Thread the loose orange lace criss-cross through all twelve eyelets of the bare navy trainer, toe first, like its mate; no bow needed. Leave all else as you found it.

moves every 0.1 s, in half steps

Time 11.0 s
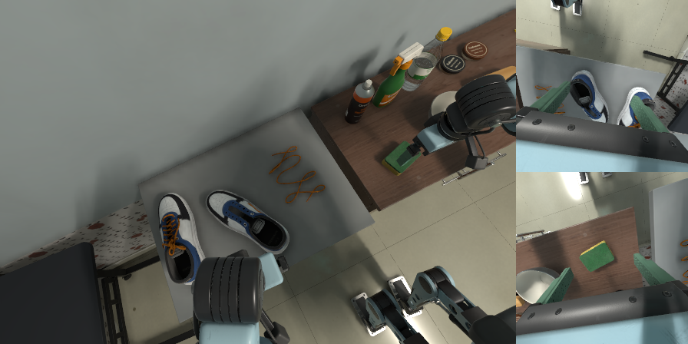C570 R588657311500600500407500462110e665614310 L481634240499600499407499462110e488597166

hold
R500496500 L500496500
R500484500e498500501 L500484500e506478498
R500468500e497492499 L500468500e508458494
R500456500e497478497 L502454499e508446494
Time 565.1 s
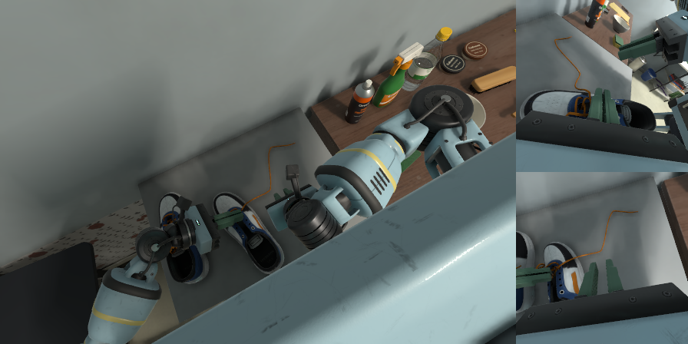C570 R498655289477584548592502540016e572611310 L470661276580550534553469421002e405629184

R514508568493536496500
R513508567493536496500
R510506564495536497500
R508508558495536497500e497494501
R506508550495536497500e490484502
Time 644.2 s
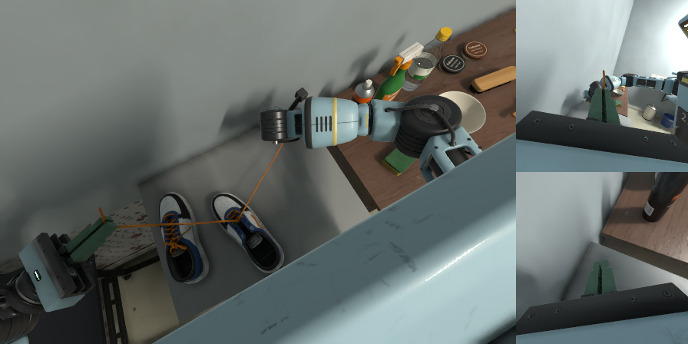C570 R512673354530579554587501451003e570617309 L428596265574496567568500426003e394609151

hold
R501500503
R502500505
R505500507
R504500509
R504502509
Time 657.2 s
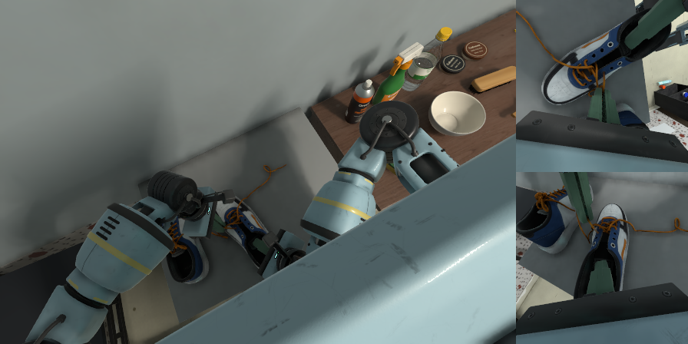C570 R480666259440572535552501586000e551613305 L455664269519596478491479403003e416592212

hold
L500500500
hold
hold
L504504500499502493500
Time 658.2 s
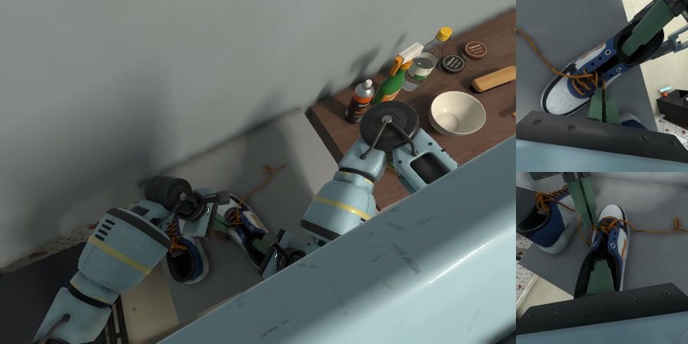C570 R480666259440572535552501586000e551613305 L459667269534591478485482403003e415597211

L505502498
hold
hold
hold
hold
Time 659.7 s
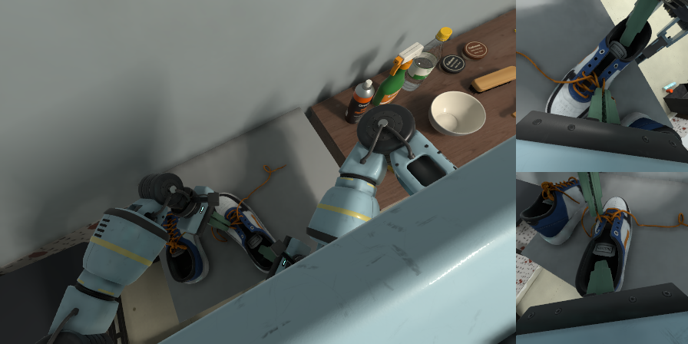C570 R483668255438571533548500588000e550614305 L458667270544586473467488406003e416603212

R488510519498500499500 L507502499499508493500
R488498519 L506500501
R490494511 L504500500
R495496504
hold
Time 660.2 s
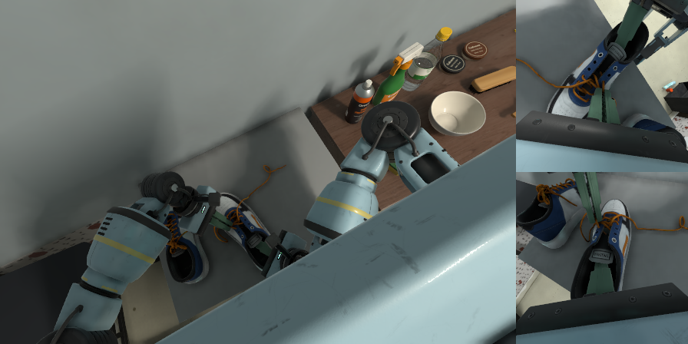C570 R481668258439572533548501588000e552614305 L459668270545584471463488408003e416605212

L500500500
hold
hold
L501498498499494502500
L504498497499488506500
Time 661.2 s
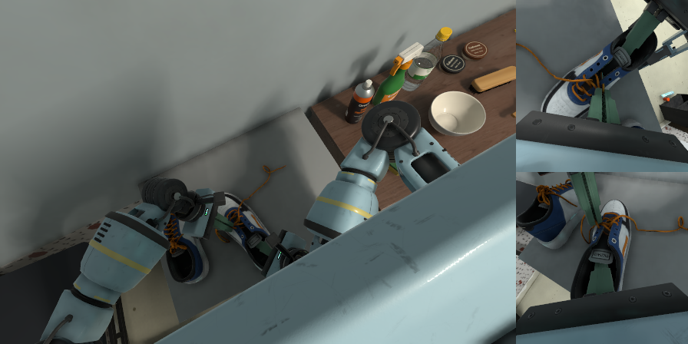C570 R481668258439572533548501588000e552613306 L461667269542588478480485403003e414601210

R496488503 L500500500
hold
hold
R500500500
hold
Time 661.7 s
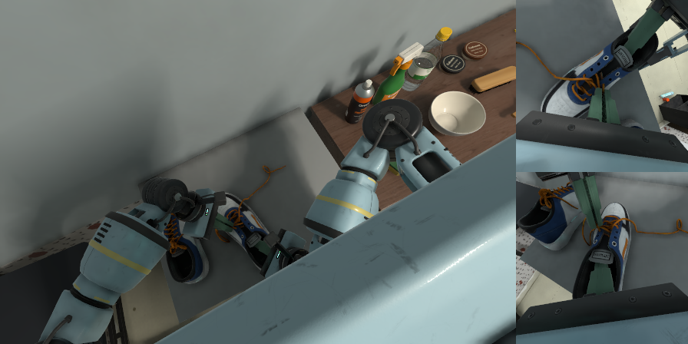C570 R480667258439572533548501588000e552612306 L461667269541588478482484403003e414601210

L500500500500500500510
hold
hold
hold
hold
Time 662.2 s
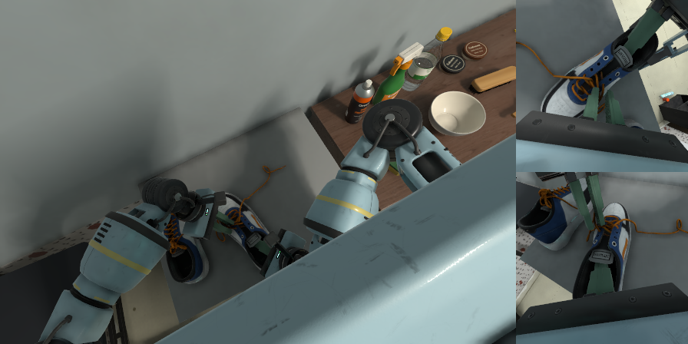C570 R480667258439572533548501588000e552612306 L461667269541588478482484403013e414601210

L495488502
L491478504500496500500
L495478506498484495500
L503488504497474489500
L506492501496468487500e481502477
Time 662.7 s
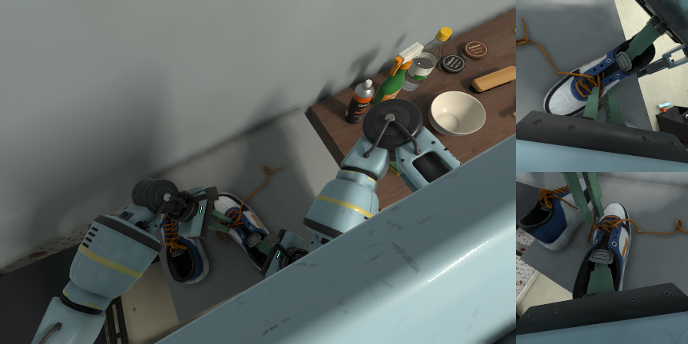C570 R480667258439572533548501588000e552612306 L460663270548586483494484402013e412600208

Re497492501 L507494499496466487500
L509494500496466487500
L512492499496466487500
L512494499496466487500
L512494499496466487500
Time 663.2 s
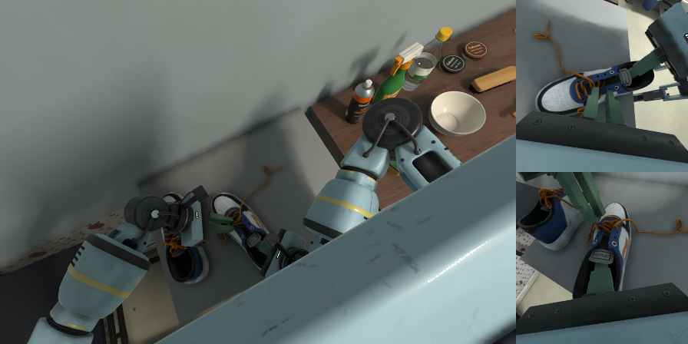C570 R480667258439572533548501588000e552611306 L463661270562579498523479405013e406602200

L512496499496468487500
L512496499496468487500
L512496499497466485500
L512496499496466487500
L512496499497466487500
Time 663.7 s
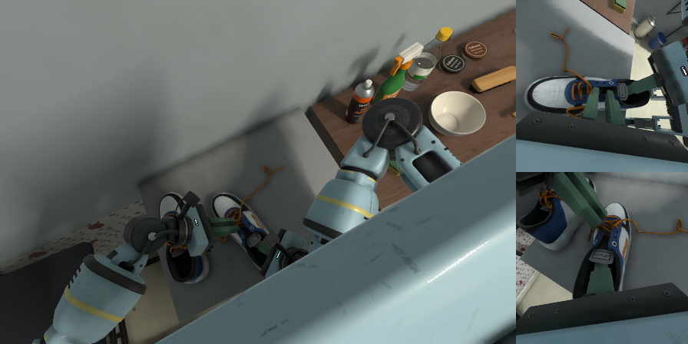C570 R480667258439572533548501588000e552611306 L466660269569571516548472417013e402604191

L512496502497468487500
R501506498 L513500500497472489500
R504512497 L513504500497480492500e495496488
R504510497 L515510501498488495500
L517516502
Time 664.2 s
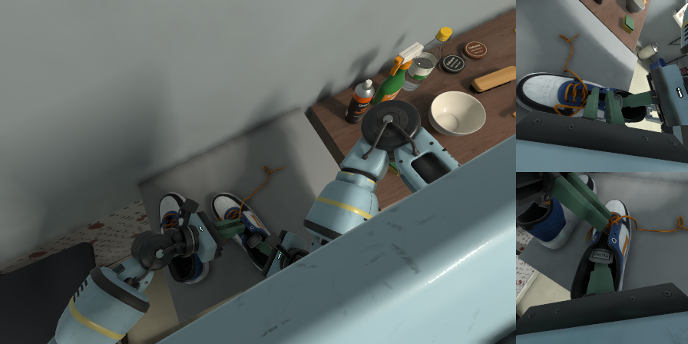C570 R481668258439572533548501588000e552613305 L470661270570566528561466428013e400604187

L511514501
hold
L500500500
hold
hold
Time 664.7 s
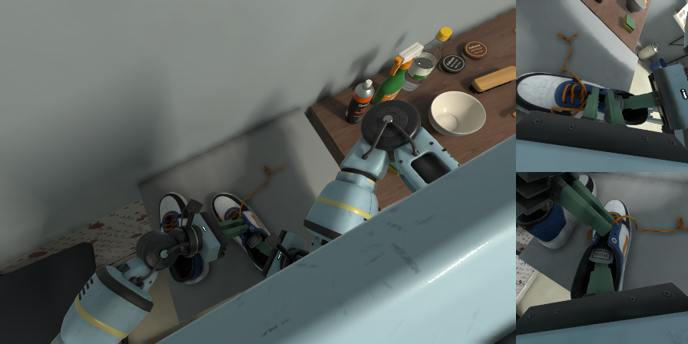C570 R481668258439572533548501588000e552613305 L471663270570566528561466428013e400605188

L500504500
L501508498
L502510496
L504508497
L501508498
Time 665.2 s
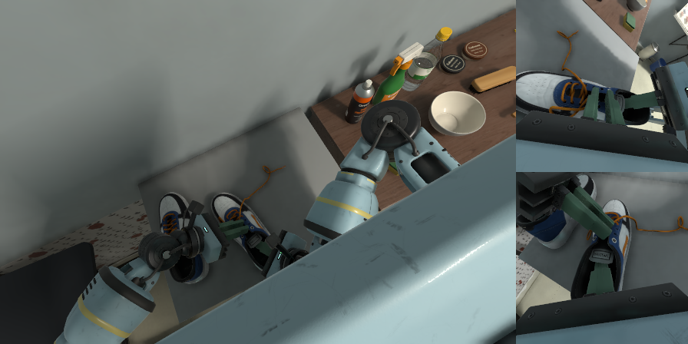C570 R481668258439572533548501588000e552613305 L472665269570566528561466428013e400606188

L501508498
L501508498
L500500500
hold
hold
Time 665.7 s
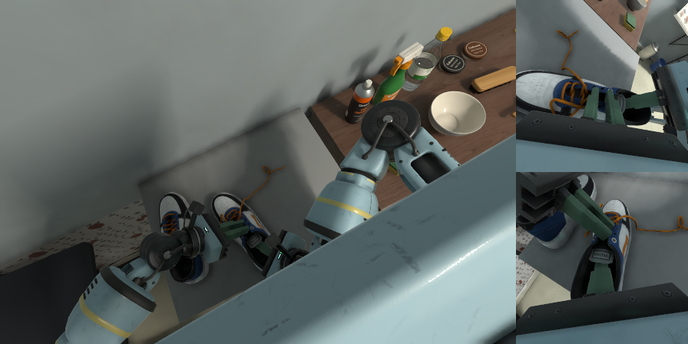C570 R481668258439572533548501588000e552613305 L472665269570566528561466428013e400606188

hold
hold
hold
hold
hold
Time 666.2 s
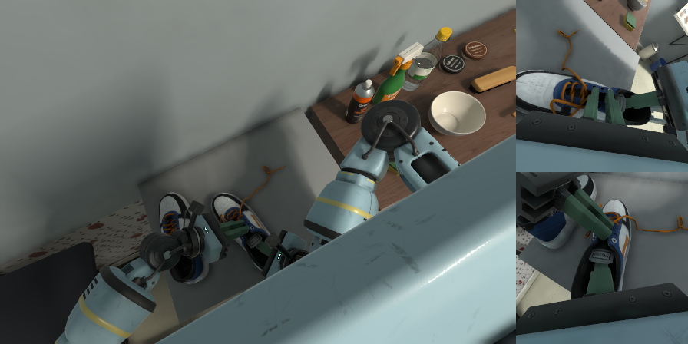C570 R481668258439572533548501588000e552613305 L471665269570566528561466428013e400606188

hold
L498500504
L495500504
L495500506
L494502508
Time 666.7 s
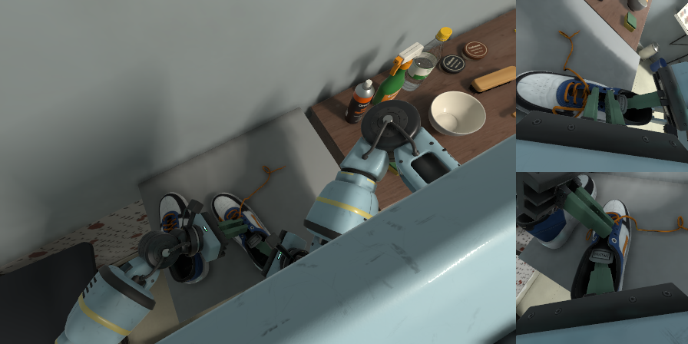C570 R481668258439572533548501588000e552613305 L471665270570566528561466428013e401607188

L494504508
L494504508
L495504506
L498502504
L500502500
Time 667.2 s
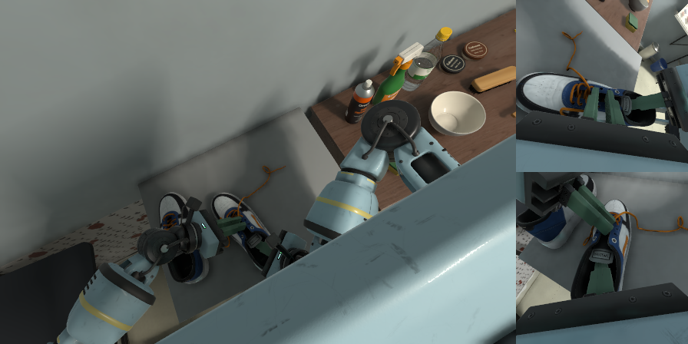C570 R481668258439572533548501588000e552613305 L469666272570566528561466428013e401608189

L502502496
hold
L501502498
hold
hold
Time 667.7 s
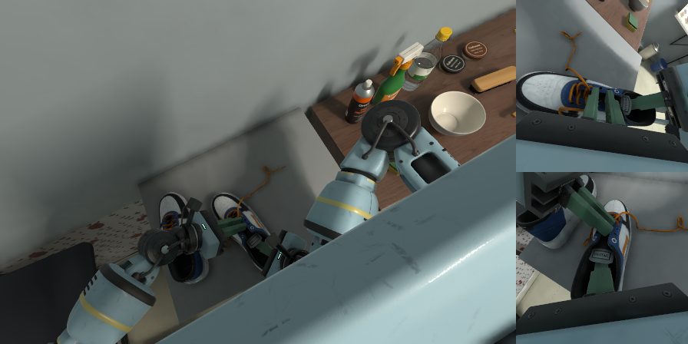C570 R481668258439572533548501588000e552613305 L470666271570566528561466428013e401608189

R499494502 L501502498
R496488503
R496488503 L502502496
hold
L501502498
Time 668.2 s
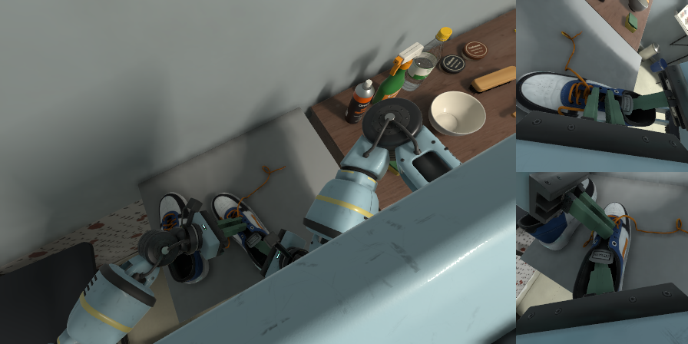C570 R480666258439572533548501588000e552612306 L470666271570566528561466428013e401608188

hold
hold
hold
hold
hold
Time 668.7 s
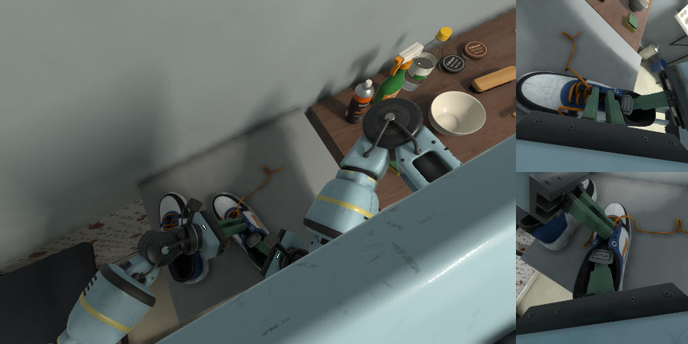C570 R480666258439572533548501588000e552612306 L470666271570566528561466428013e401608188

L504502497500500500496
hold
L504504497
L503504499
L503504499499502502492
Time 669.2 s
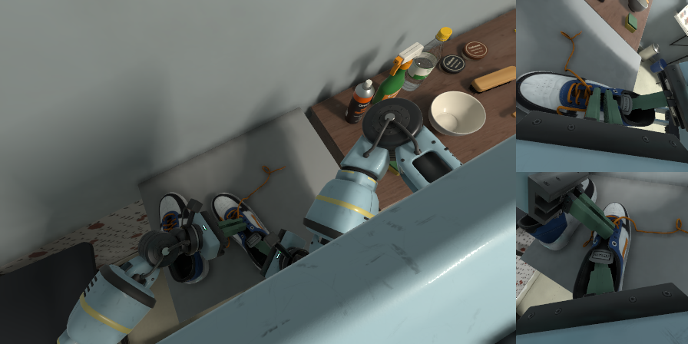C570 R480666258439572533548501588000e552612306 L470666271570565528561466428003e401608188

hold
L503506499500500500500
hold
hold
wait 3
R503504499 L500500500501506498500
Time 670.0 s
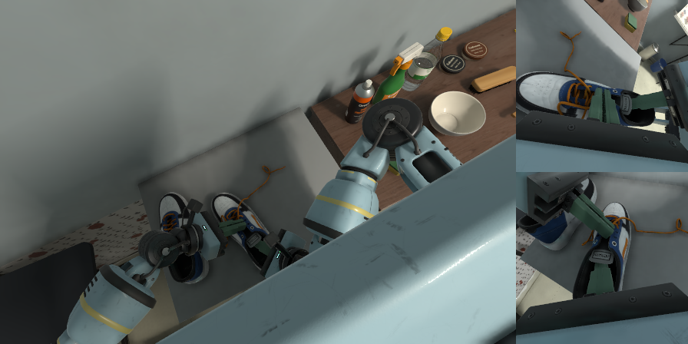C570 R480666258439572533548501588000e552612306 L470666271570565529561467428002e401608188

R504510497 L500496500505510496500
R504510497 L497494501508504488500
L495492502514494482500
L495492502515490479500
L496492500517490480500
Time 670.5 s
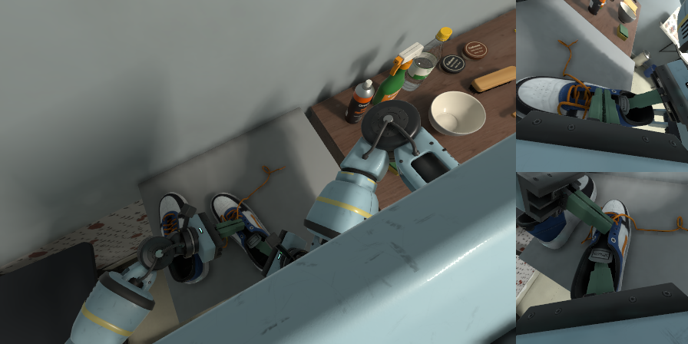C570 R481668258439572533548501588000e552613306 L470665271577554533556466425002e400615183

L496494500512492486500
hold
hold
hold
hold
hold
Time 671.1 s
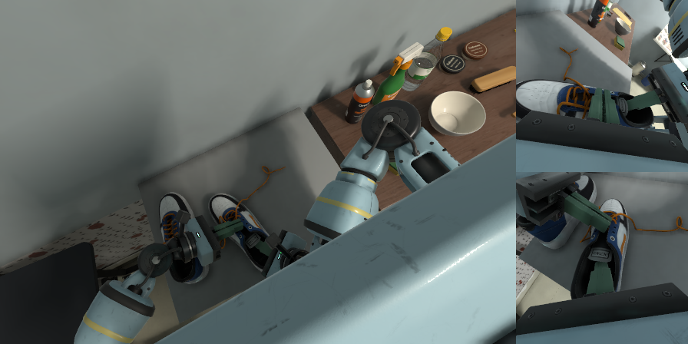C570 R481668258439572533548501588000e552613306 L469664271579548539557467425002e400619180

L500500500502500496508
L500498500505498494500
L498500499
L498500499502498496508
L500500500
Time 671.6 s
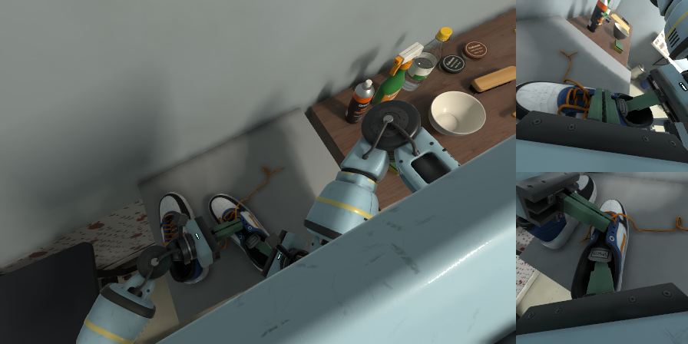C570 R481668258439572533548501588000e552613305 L469664271580544541557467425003e400621178

L500502500501500498500
hold
hold
hold
L500498500
L498496499
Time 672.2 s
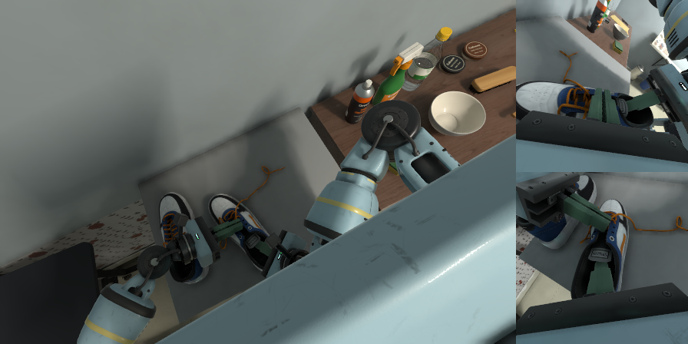C570 R481668258439572533548501588000e552613305 L469664271580543541556467424003e400622178

L498496499
L498494499
L497494501
hold
hold
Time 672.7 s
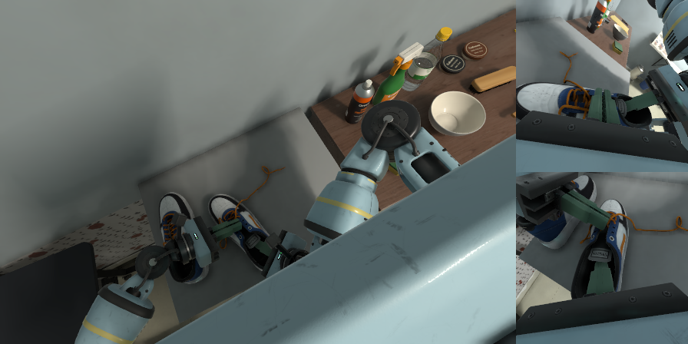C570 R481668258439572533548501588000e552613305 L469663271580543541556467424003e400621177

hold
hold
hold
L499498497
hold
L498500499
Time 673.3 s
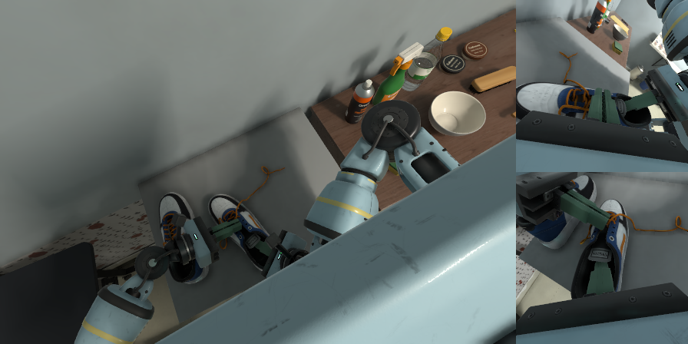C570 R481668258439572533548501588000e552613305 L469663271580543541556467424003e400621177

hold
hold
hold
hold
hold
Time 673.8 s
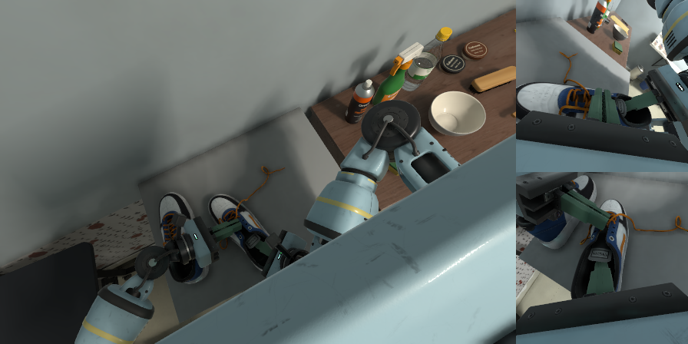C570 R481668258439572533548501588000e552613305 L469663271580543541556467424003e400622177

hold
hold
hold
hold
R509494491 L501496503
R515490483 L503494504
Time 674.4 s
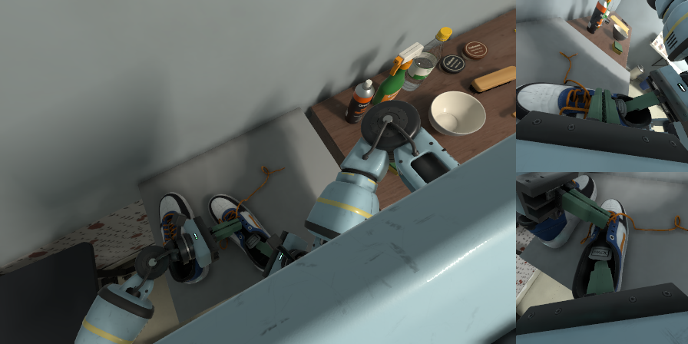C570 R482667256439572533548501588000e552613305 L469663271580543541556467424003e400621177

R512492486 L505492507
L505492507
L504490509
L504488509
hold
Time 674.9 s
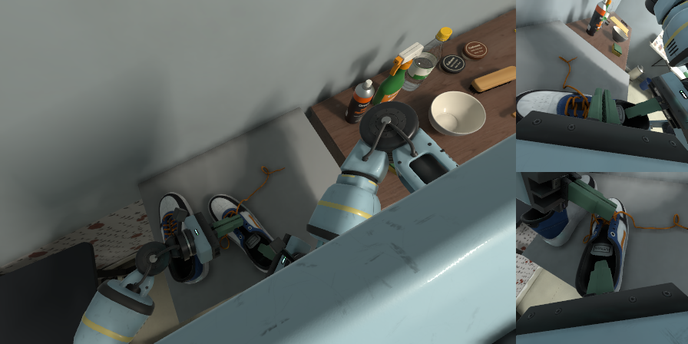C570 R483666255439572533548501588000e551613305 L470660273580543541556467424003e400620180

hold
hold
hold
hold
hold
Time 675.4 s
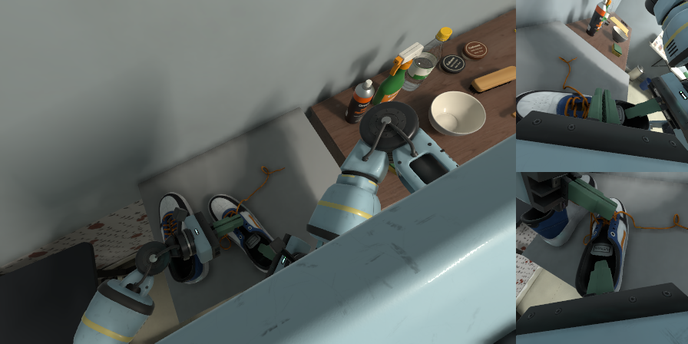C570 R483666255439572533548501588000e551613305 L470660273580543541556467424003e400620180

R498478504e498478504
R494454508500500500516
R485436520498504499500
R482434531496508495500
R496454543492518489500e514456507
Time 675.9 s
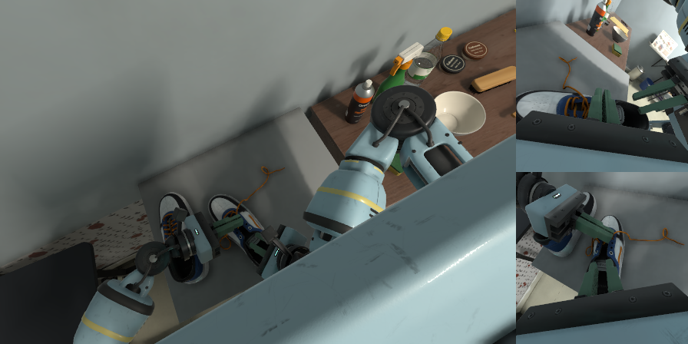C570 R480653260442574534551501586016e553604307 L470660273580543541556467424003e400620180

R514480548489528486500e517470506
R528494550487532482500
R532498550487534482500
R531500550490536488500
R525502547494536495500
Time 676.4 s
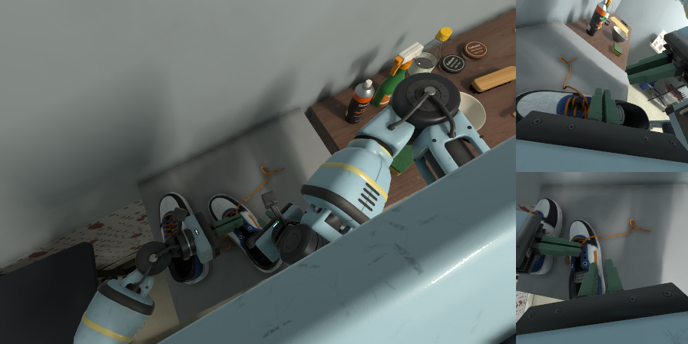C570 R487652274464584540575501566016e559600309 L470660273580543541557467424003e400620180

R523504548497538496500
R521504547499538497500
R522504545498538499500e510498503
R523504543498540499500
R522506545500540500500
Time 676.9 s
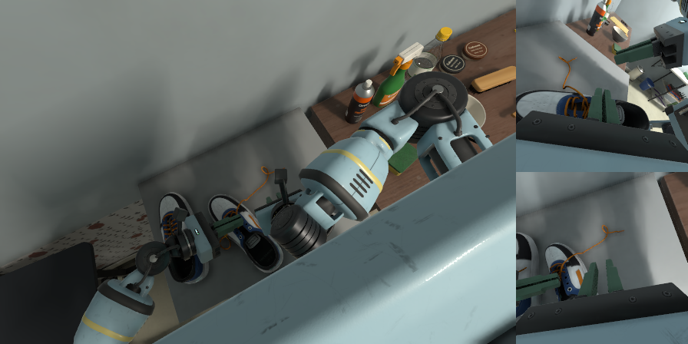C570 R493653286481585548594501535016e562601310 L470660273580543541556467424003e400620180

R521506542500540500500
R521508542500540500500e506484501
R520510540498538499500e504476502
R518510539500538500500e502482501
R517512536498540499500e497484501
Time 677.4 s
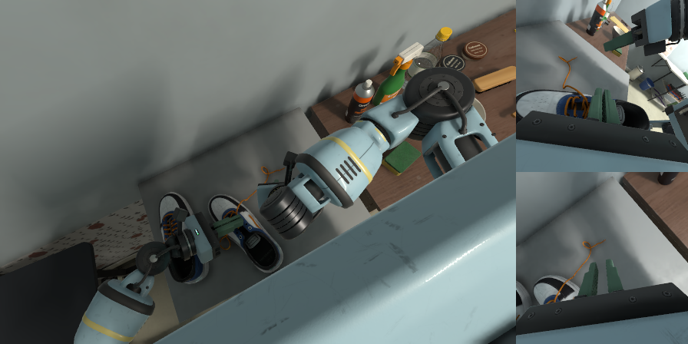C570 R499656297499586551600501499016e563599310 L470660273580543541556467424003e400620180

R513508536500540500500e496484500
R512514533498538499500e492498498
R507512530498538499500e488490496
R503514529500540500500e484488496
R500512527500540500500e482498495
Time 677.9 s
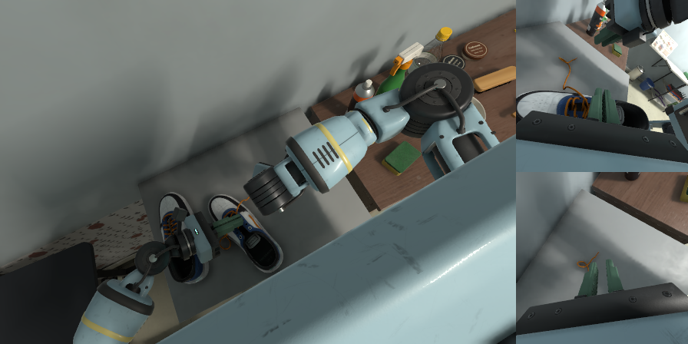C570 R501659305518586547593501463016e561595309 L470660273580543541557467424003e400620180

R497518523498538499500e479512496
R493518523500538500500
R493526521500538500500
R490526520502540501500
R489532517500540500500
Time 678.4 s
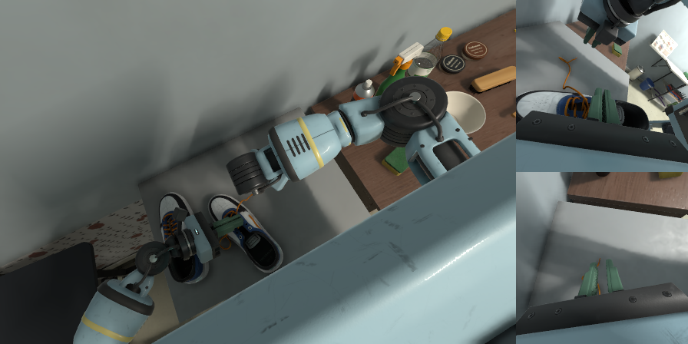C570 R499664310533586538576500435016e554600308 L470660273580543541557467424003e400620180

R487536516500538500500
R486540515500538500500
R482542513502538501500
R480544512502538501500
R477546510502538501500
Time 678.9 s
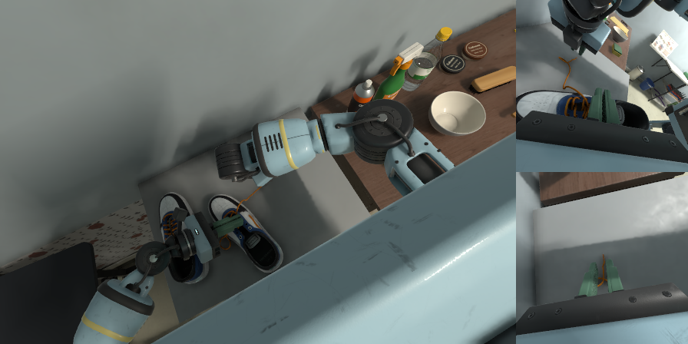C570 R495675314544586524548500412016e545609303 L470660273580543541557467424003e400620180

R478544509500536500500
R485528503499522502500
R495510502
R499500502502500501500
hold
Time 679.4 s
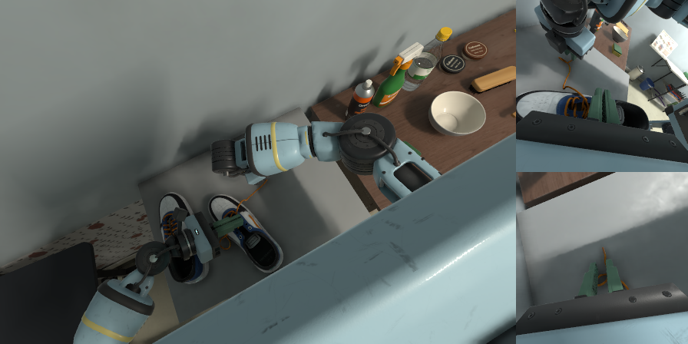C570 R491681315548586516532501405016e540614300 L470660273580543541556467424003e400620180

hold
hold
R501500498
R502502496502500496500
R503506495502498492500
R503508495503498490500
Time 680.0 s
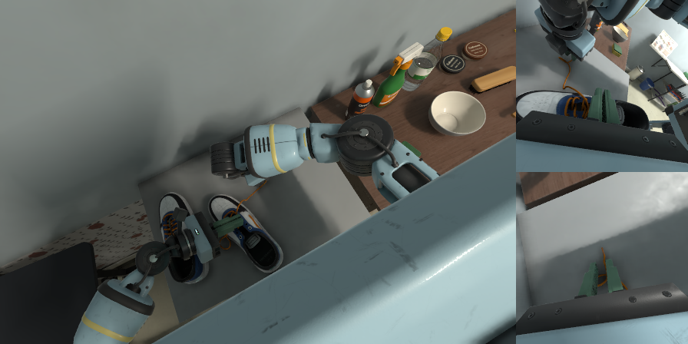C570 R491682315550585518533501405016e538614299 L470660273580543541557467424003e400620180

R505508496503498490500
R505508496505498491500
R502508496504498493500
R500510500
R502510501
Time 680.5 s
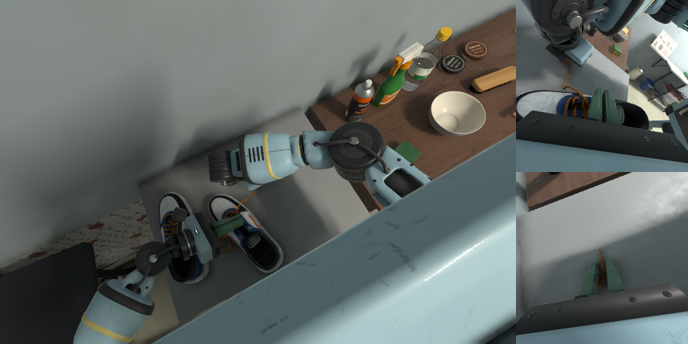C570 R492684314555581521534501406016e535616297 L470660273580543541556467424003e400620180

R500510500
R500508500
R500508500
R500510500
R500500500
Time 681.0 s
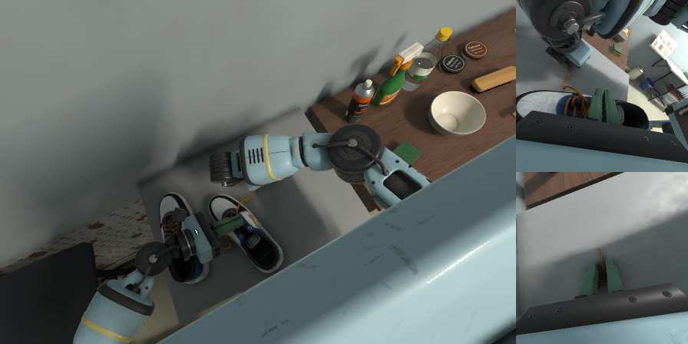C570 R492685314555581521534501406016e535617296 L470660273580543541557467424003e400620180

hold
hold
hold
hold
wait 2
R500498500500500500490
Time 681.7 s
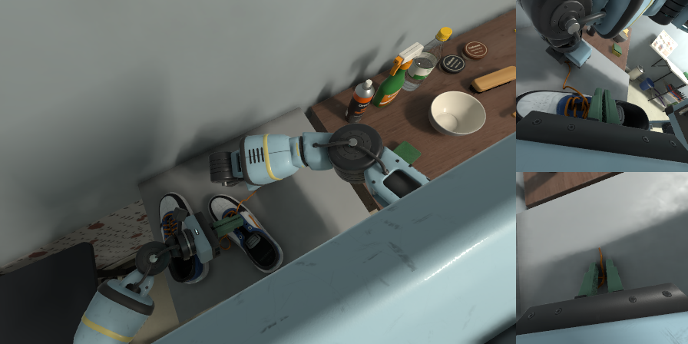C570 R492685314555581521534501406016e535617296 L470660273580543541556467424003e400620180

hold
hold
hold
hold
hold
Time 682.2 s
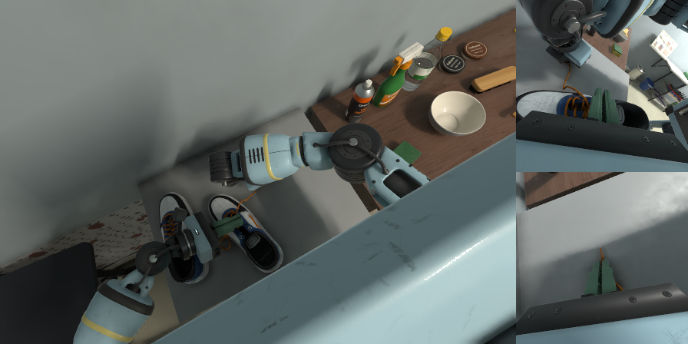C570 R492685314555581521534501406003e535616297 L470660273580543541557467424003e400620180

hold
hold
R512474506497492501500
R526450516496484503500
R530442520497480505500
